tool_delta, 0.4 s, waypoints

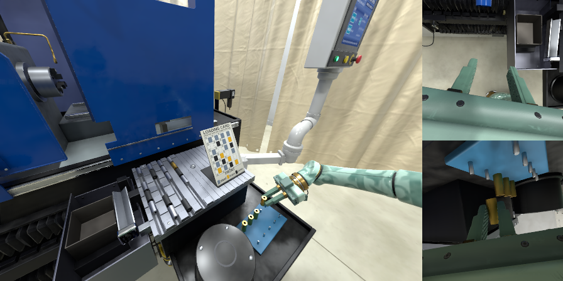R 214 464 367, -85 50 -19, 24 4 -97, 17. L -413 165 19, -20 87 46, 92 1 39, 50. Base. Head -23 29. Camera 543, 0 48 88, 100 0 0

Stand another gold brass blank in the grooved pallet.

R405512481486520456483 L500500500 B500500500
